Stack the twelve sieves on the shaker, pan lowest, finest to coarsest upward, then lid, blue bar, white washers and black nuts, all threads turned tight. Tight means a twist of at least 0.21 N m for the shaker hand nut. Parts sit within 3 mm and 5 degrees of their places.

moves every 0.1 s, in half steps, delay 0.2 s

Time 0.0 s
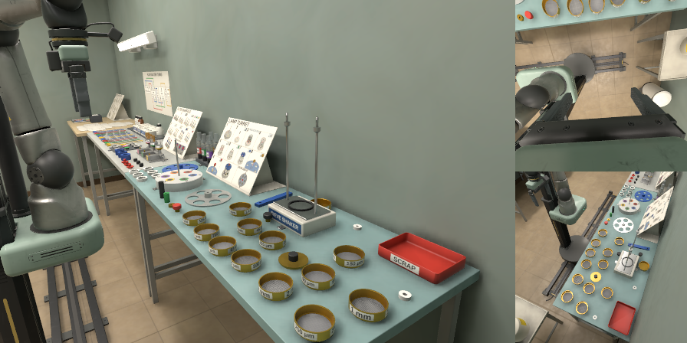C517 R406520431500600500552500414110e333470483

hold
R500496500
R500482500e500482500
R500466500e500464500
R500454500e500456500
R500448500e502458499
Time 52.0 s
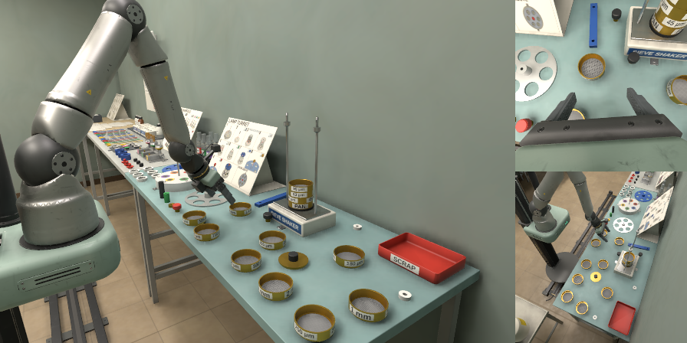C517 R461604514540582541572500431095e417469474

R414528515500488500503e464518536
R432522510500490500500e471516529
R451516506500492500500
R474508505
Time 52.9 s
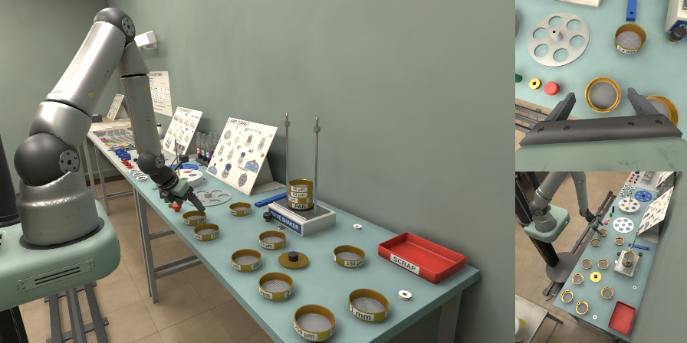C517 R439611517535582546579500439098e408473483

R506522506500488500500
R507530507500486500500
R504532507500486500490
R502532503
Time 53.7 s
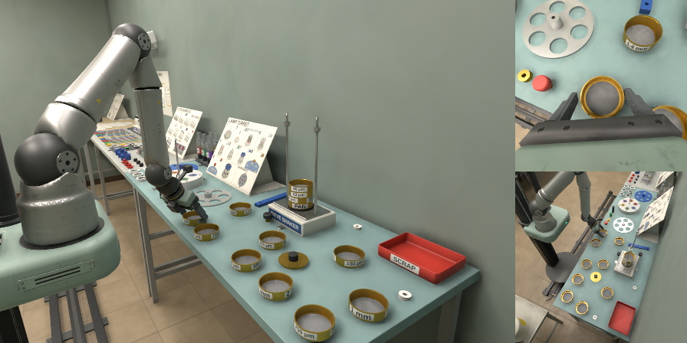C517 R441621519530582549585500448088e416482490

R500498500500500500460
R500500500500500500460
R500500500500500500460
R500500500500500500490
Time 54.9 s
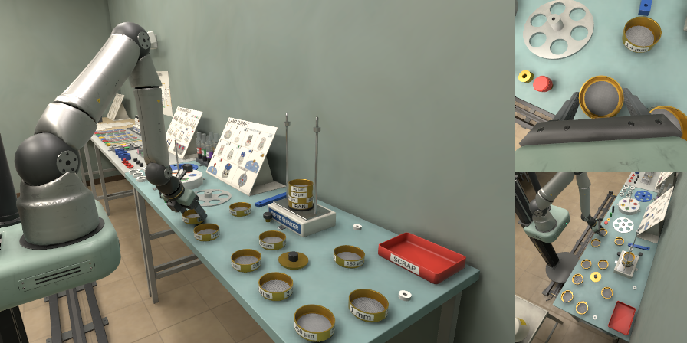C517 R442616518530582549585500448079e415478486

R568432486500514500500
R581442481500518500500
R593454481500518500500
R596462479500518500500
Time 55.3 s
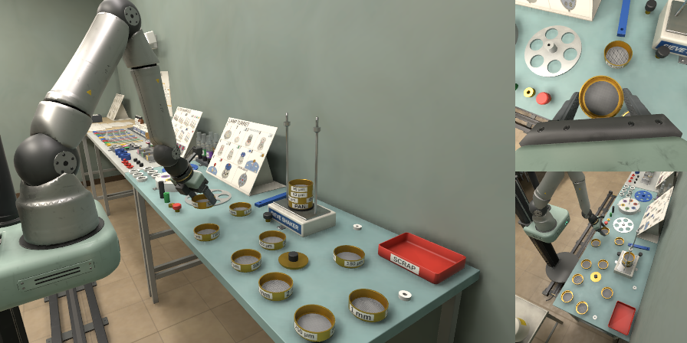C517 R458600515535582545579500438079e416467472

R598466478500518500500
R599468479500520500500
R599468479500520500500
R598468478500518500500
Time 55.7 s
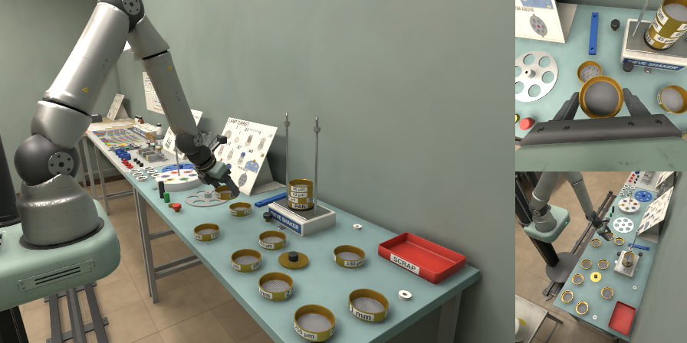C517 R477594511541582540570500429079e423464463

R598468478502518499500
R599468479502518499500
R599470486499518498500
R600472491499518498500
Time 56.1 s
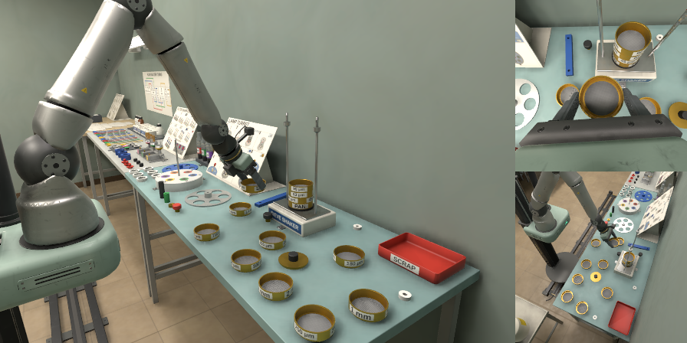C517 R499587506546582535560500420079e430464457

R600476503500516500500
R599480511500512500500
R587488521500508500500
R569494528
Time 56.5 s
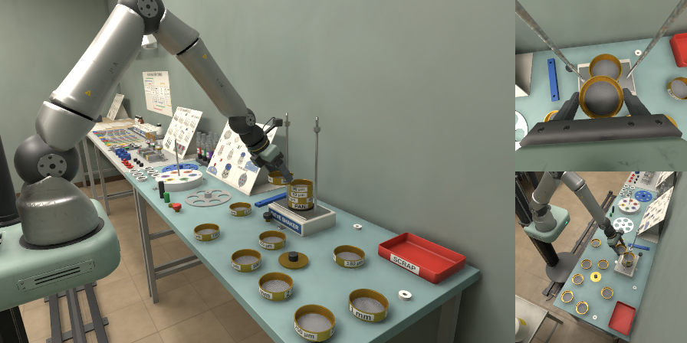C517 R523581507550582528549500413079e438469456

R544502523
R525512512
R509516506
R502518503
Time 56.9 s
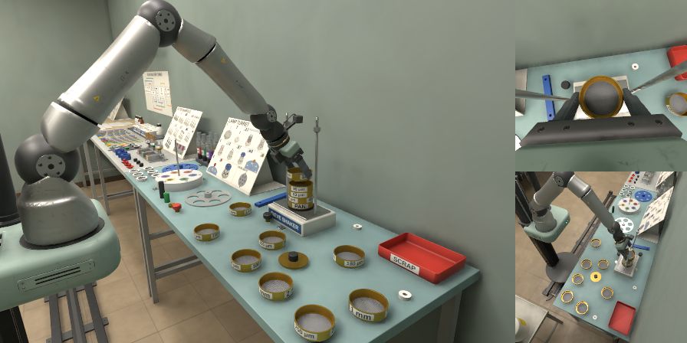C517 R532582511550582528549500413079e445475458

R498512501
hold
hold
hold
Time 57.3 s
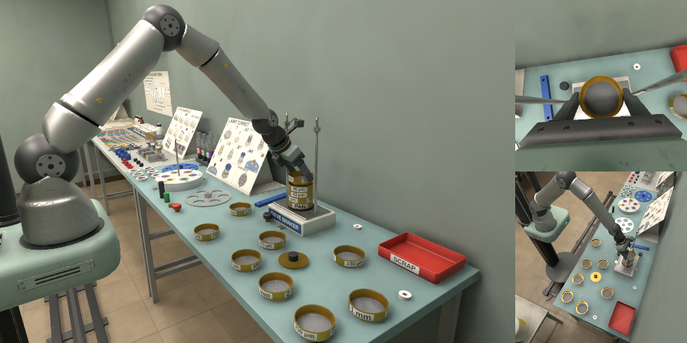C517 R532585511550582528549500413079e445476459

hold
R500502500
R501506502
R499508503
R498510501
R500510500
R502510499
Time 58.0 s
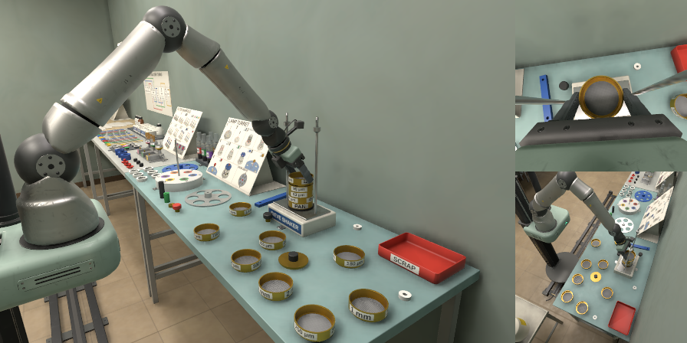C517 R532587512550582528549500413079e446477460

hold
hold
hold
hold
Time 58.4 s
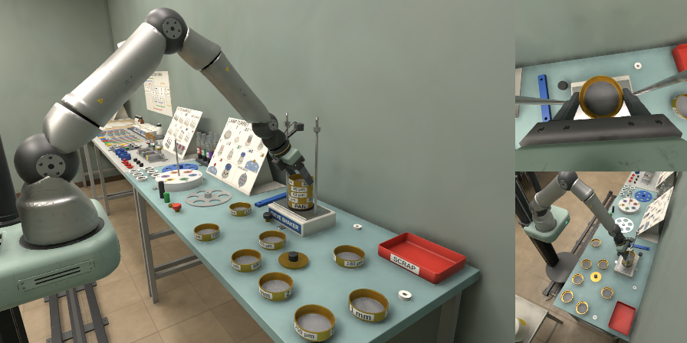C517 R532588512550582528549500413079e446478461

hold
R498502501500500500510
R498502501500500500509
hold
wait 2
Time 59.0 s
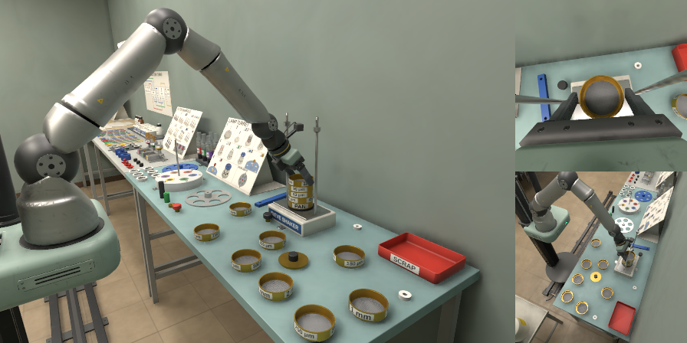C517 R532588512550582528549499413088e446478461

hold
R487488492
R472476483
R456468467
R454476449501500502503
R478496428
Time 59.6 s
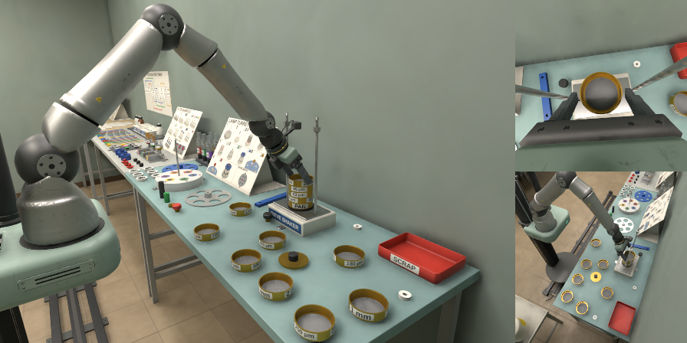C517 R526584508550582528549500413088e441472458

R509518412500500500500
R527532407
R531534410
R535534412
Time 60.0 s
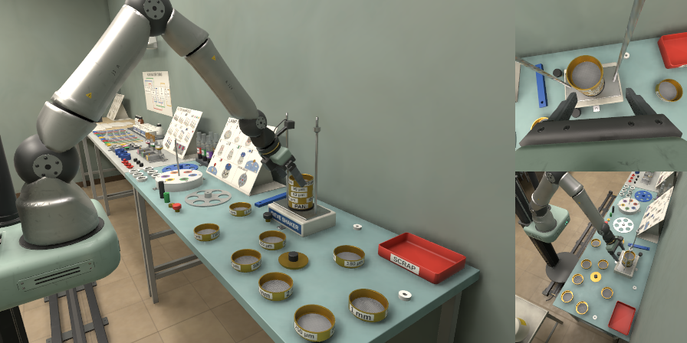C517 R525585493550582528549500413091e445469445

R539536414500500500503
R543538416
R546542421500502500503
R551546425500510500500
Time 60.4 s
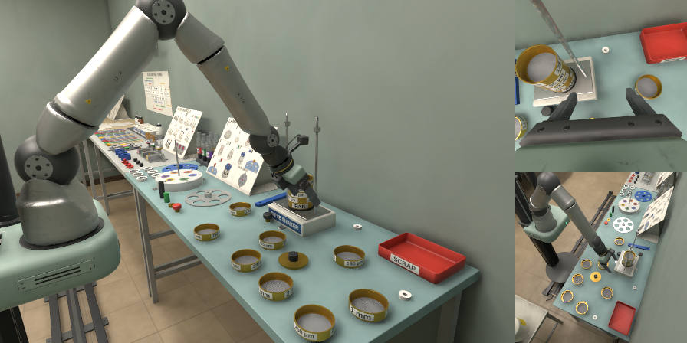C517 R533593473550582528549500413094e455474430

R554550430500518500500
R556550436500522500500
R554548444500520500500
R544538458500516500500
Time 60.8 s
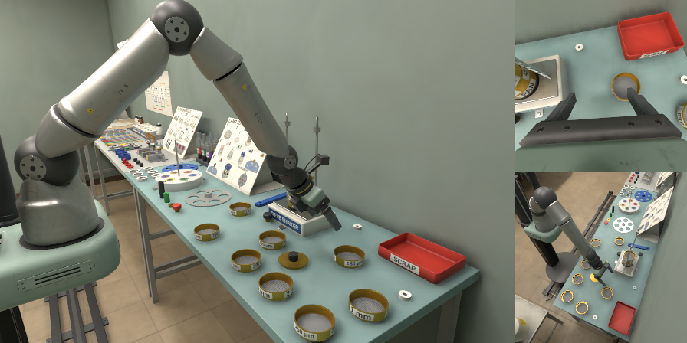C517 R545603457552582523541500409096e464484424

R532528472500512500500
R516514487
R504504495499502498500
hold
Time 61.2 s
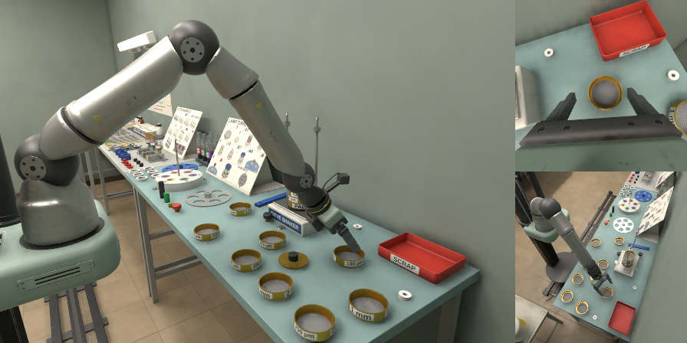C517 R553611449554582518531500405096e469491424

hold
hold
R507512500500498500500
R513524501
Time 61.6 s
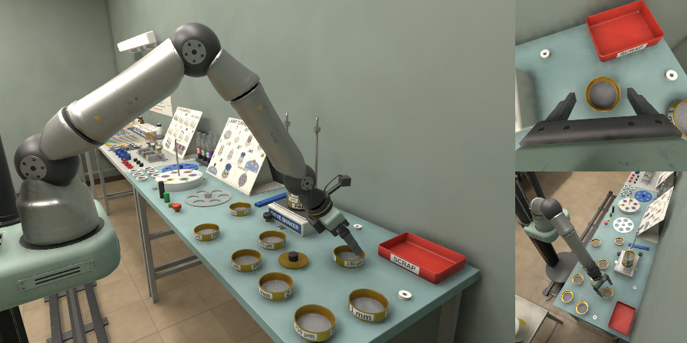C517 R553611449555582517530500405096e469490425

R510532501500496500500
R507530503500496500492
R506528498
R503526498
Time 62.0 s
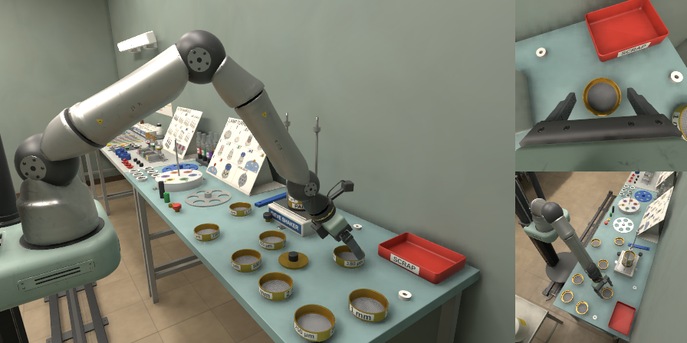C517 R555616449554582518532500405093e472496423

R502514499
hold
hold
R500500500500500500460
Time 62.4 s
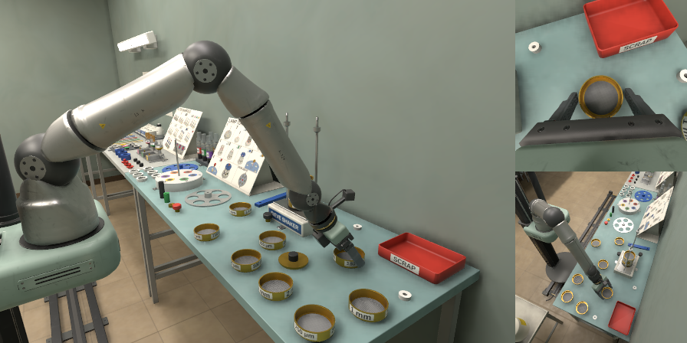C517 R556620449554582519533500405088e473499424

R500500500500500500460
R500500500500500500460
R500500500500500500490
R500500500500500500490
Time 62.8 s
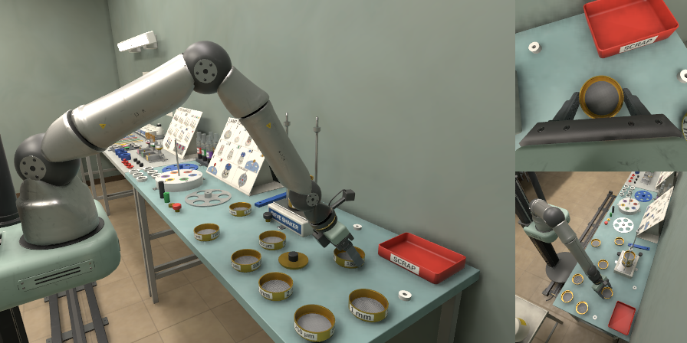C517 R556620449554582519533500405079e473499424

R500500500500500500490
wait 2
R492478498
R484454498
R474428505
R465416512
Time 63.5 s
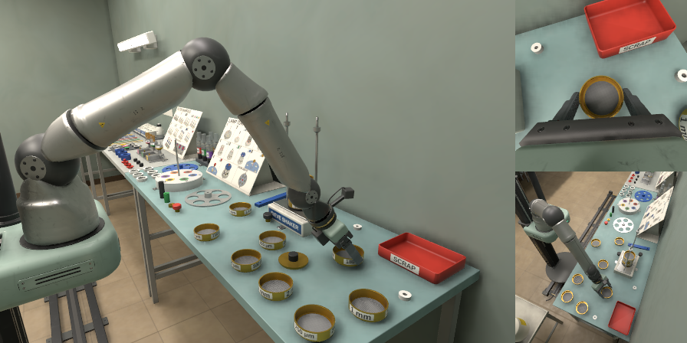C517 R554615449555582519533500405079e471494423

R454412528
R445420544
R439434560
R439446570500498500500
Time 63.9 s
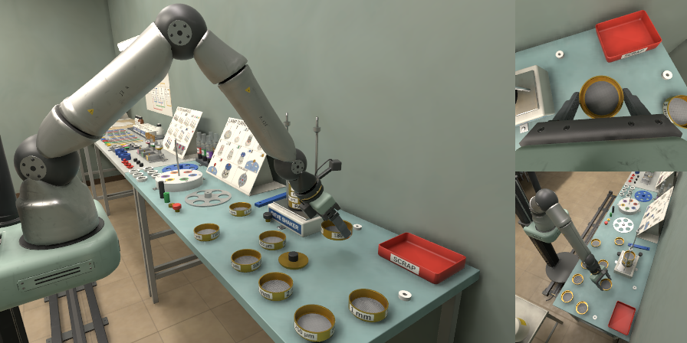C517 R543595456555582519533500405079e459478427

R439454577500494500500
R438458580500490500500
R438462583500488500500
R440466586498488501500
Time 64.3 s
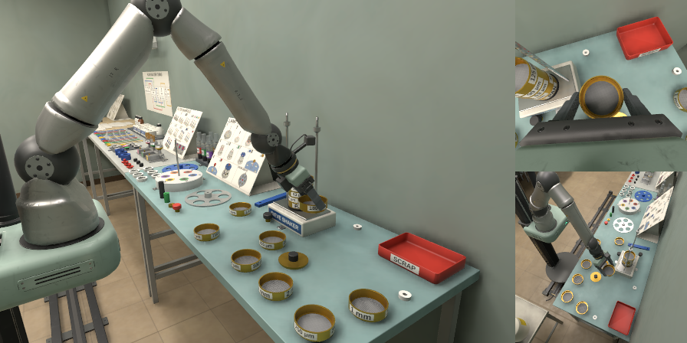C517 R531586471554582521536500407079e446468439

R448468591498486501500
R460468594501486502500
R491472598501488502500
R520478598500490500500
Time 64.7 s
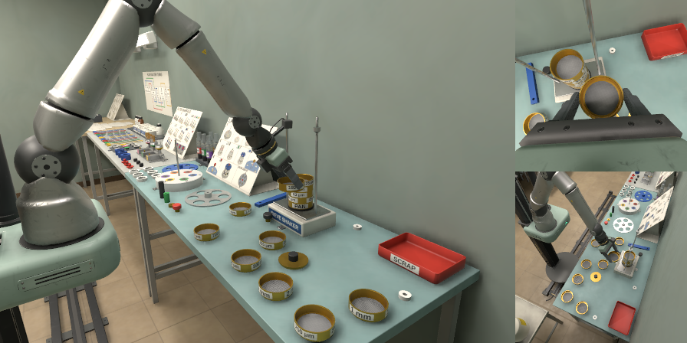C517 R519578493550582527546500411079e436464447

R545488585
R557494563
R548502540
R531510520
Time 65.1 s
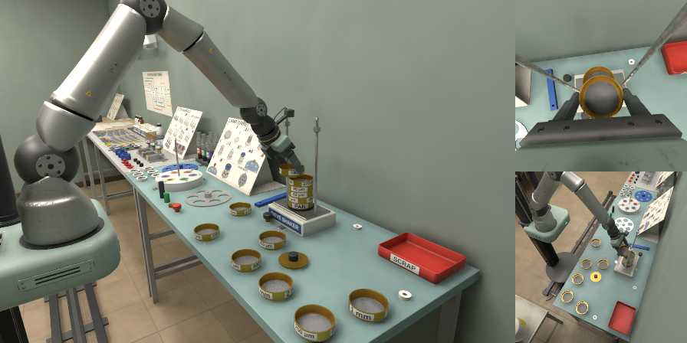C517 R527576509549582528549500413079e439469455

R514516507
R507518503
R502512499
hold
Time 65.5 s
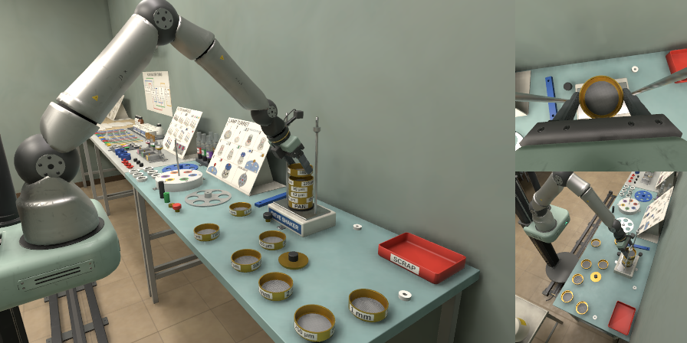C517 R532579512550582528549500413079e443473458

hold
R500500500
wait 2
R501502502
R501506502
R502510499
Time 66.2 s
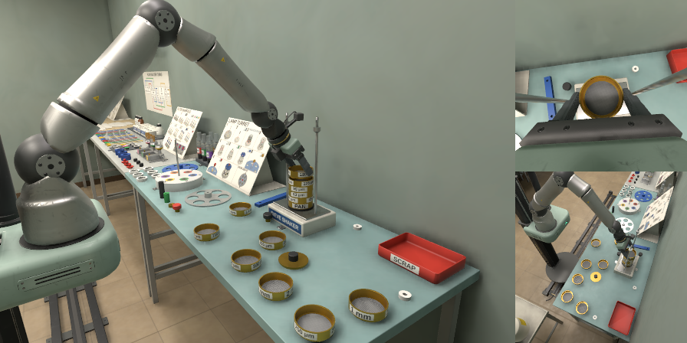C517 R532580512550582528549500413079e444474458

R502510499
R500510500
R498508501
R500506500
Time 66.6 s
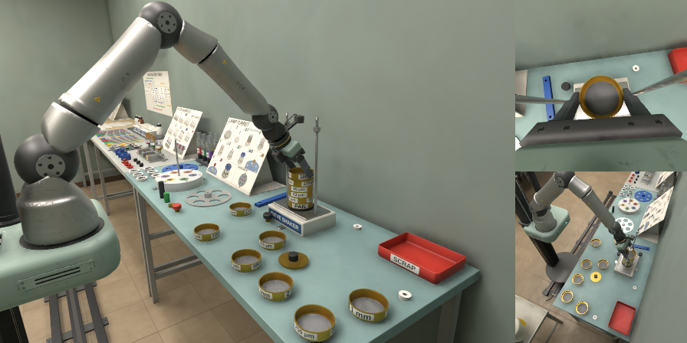C517 R532582512550582528549500413079e444475459

hold
hold
hold
hold
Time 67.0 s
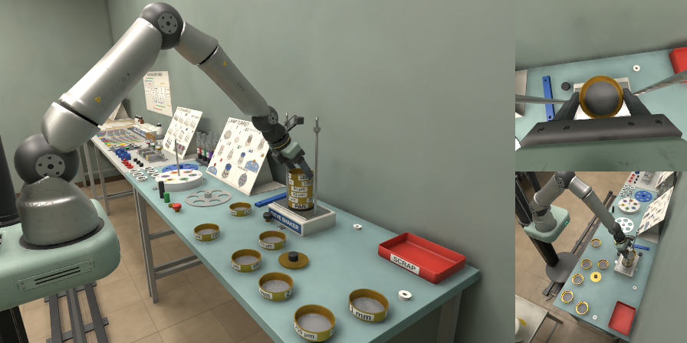C517 R532583512550582528549500413079e445475459

R500502500500500500510
R500502500500500500509
R500500500
hold
hold
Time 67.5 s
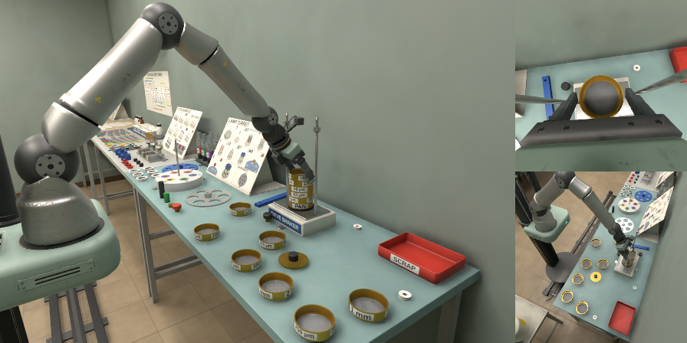C517 R532583512550582529549500413088e445475459

hold
R484486491
R467472479
R452470457500504500500
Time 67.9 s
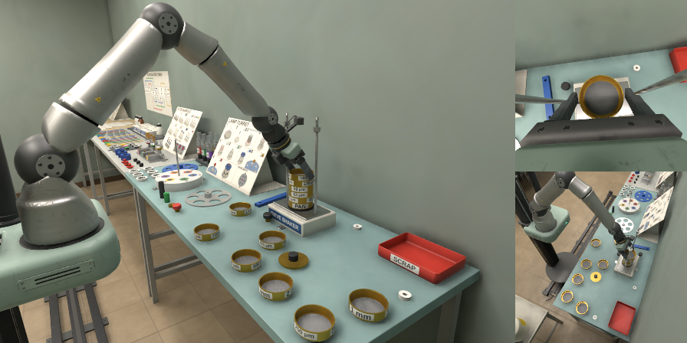C517 R531582511550582528549500413088e444474458

R448480436500508500500
R462500415500510500500
R481520397498512501503
R494534391498512501500
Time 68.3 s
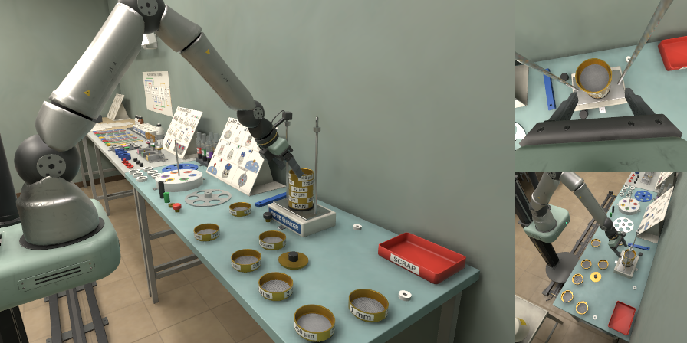C517 R521578498552582526545500411088e435465452

R498534393500510500500
R500532392500512500500
R501532391500514500500
R501534393500514500500e522506461
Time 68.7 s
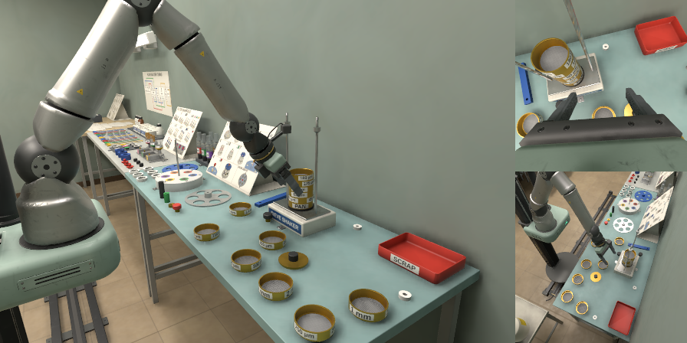C517 R520586471554582521536500407091e439464442

R503534392500514500503e523508463
R500534392500514500500
R500534392500514500500
R500532392500514500500
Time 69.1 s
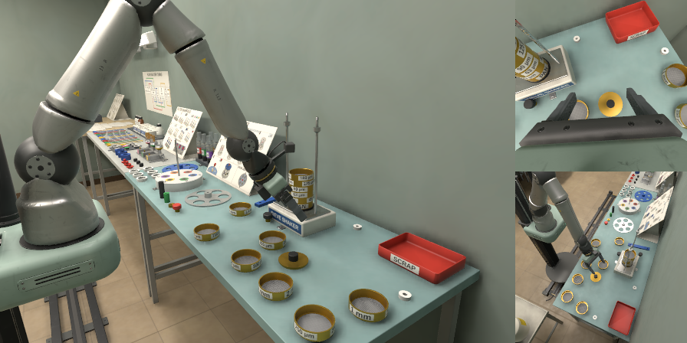C517 R520592450556582516527500404094e444466433

R500534392498514501500
R500532392498514501500
R500534392500514500503
R501532391500514500500
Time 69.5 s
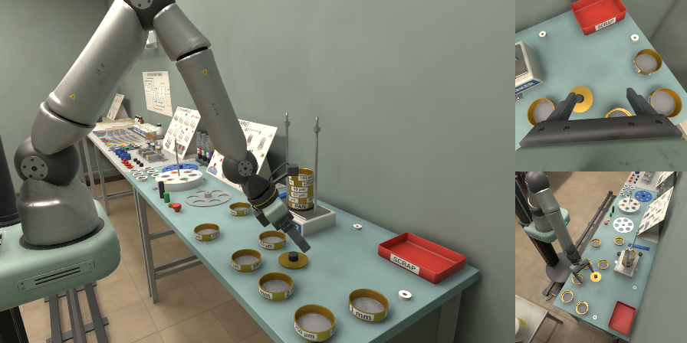C517 R520600426556582509516500401094e450469422

R501532393500514500500
R500532396500514500500
R498530400500514500500
R500524421500510500500
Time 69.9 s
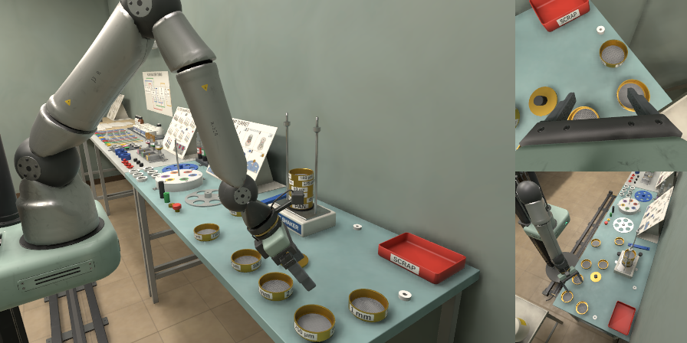C517 R521607402557582504506500400097e455475408

R499518445500508500500
R501508473
hold
hold
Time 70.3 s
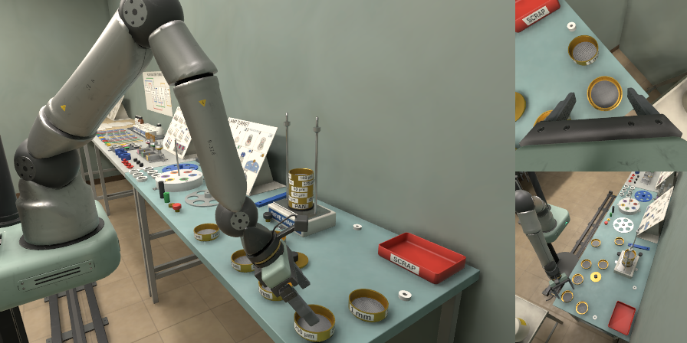C517 R521611390557582500500500400097e456478400

hold
hold
R506514498
R512526497
R512532497
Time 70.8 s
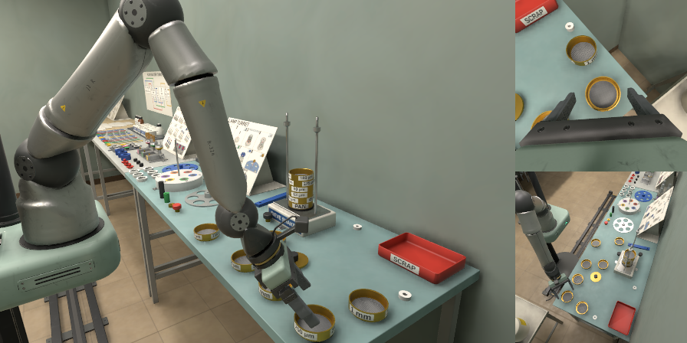C517 R521612389557582500500500400097e457479400

R511530498500500500491
R506530498
R503526498
R499514498
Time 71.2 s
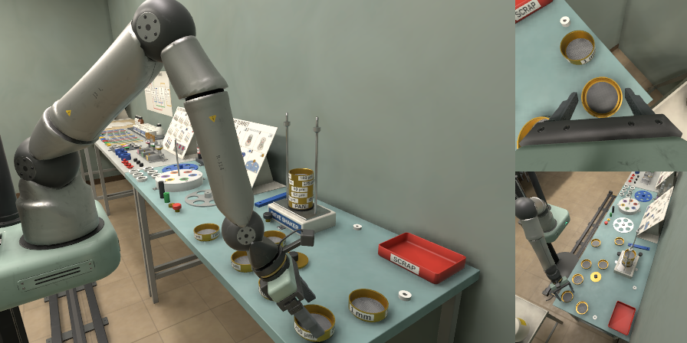C517 R524619389557582500500500400088e462485400

R500504500
hold
R500500500500500500460
R500500500500500500460
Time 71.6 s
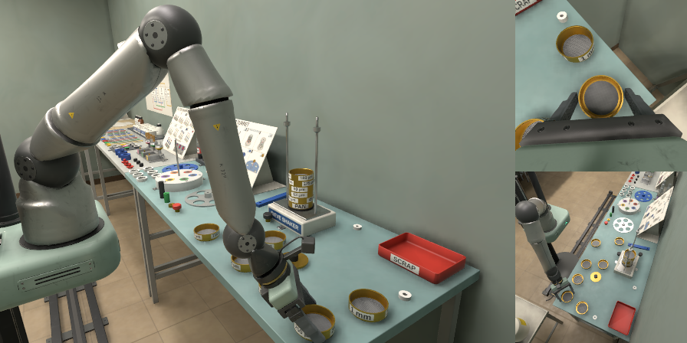C517 R524621389557582500500500400086e463487400

R500500500500500500460
R500500500500500500490
R500500500500500500490
R500500500500500500490
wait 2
R499478503
R499452510
R498432533500496500500
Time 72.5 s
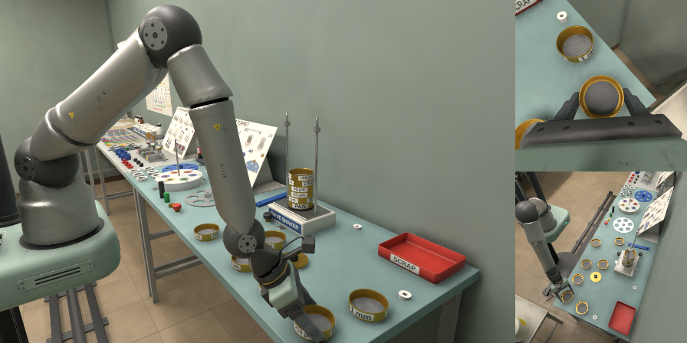C517 R523620389557582500500500400079e462485400

R497424557500492500500
R497430582500488500500
R496442594500484500500
R495456604500484500500
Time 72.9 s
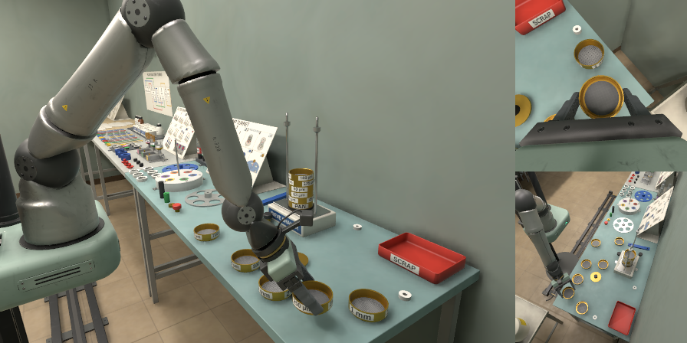C517 R523604401557582503505500400079e453473406

R495464607500486500500
R496468609500484500500
R495468607500484500500
R495468607500484500500
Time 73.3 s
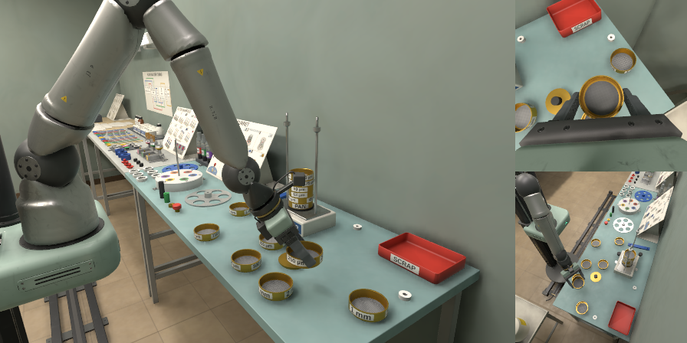C517 R522596421557582509515500401079e447467418

R494468610500484500500
R496466609500484500500
R495466607500486500500
R495468607502486499500
